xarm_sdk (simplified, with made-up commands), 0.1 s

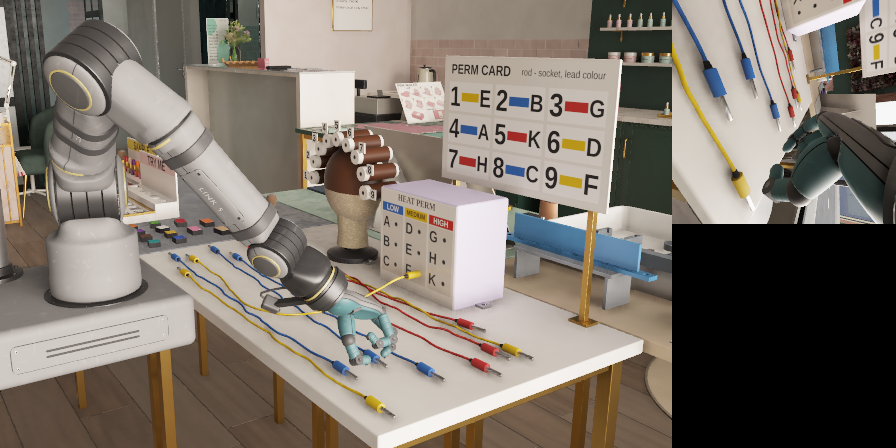R 347 -324 55, 8 -46 -88, 99 10 3, 11, tips 15 23 90, 14 56 92, 5 37 62. Base. Camera -204 -1055 486, 53 81 -25, 83 -55 0
arm.set_servo_cartesian([346.9, -324.2, 54.7, 178.0, 28.0, 95.0])
arm.set_gripper_position(115)
arm.move_thumb(14.6, 23.0, 90.5)
arm.move_index(14.3, 56.2, 91.5)
arm.move_middle(5.1, 36.7, 62.3)
base.move(0.0, 0.0, 0.0)

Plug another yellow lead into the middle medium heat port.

arm.set_servo_cartesian([327.8, -343.9, 50.5, 177.9, 28.0, 89.0])
arm.set_gripper_position(113)
arm.move_thumb(14.5, 23.0, 90.5)
arm.move_index(14.2, 55.9, 91.5)
arm.move_middle(5.1, 36.8, 61.6)
